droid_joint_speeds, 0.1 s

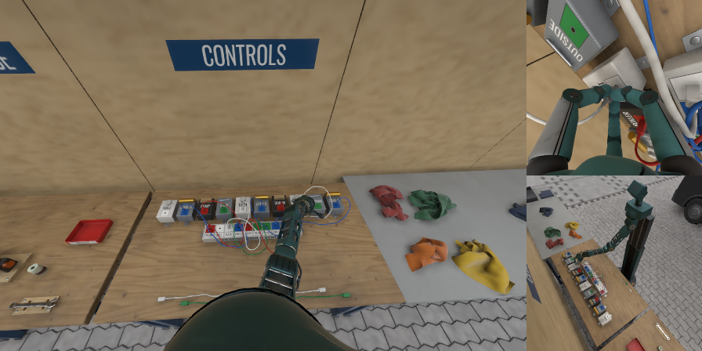R joints 27 28 55 -47 -31 -93, 612 -296 86, 53 -13 -84, -22 93 -28, 4, tips 0 -13 152, 2 1 146, -13 8 151. Torso joints 830. Base. Camera 108 -12 876, 69 -11 -71, -16 -99 0

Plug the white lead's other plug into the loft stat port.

[-0.01, 0.13, -0.15, 0.20, -0.15, -0.27, 0.97, 0.000, 0.042, -0.030, -0.041, -0.026, -0.041, 0.046, -0.026, -0.050, 0.000, 0.000, 0.000, 0.00]
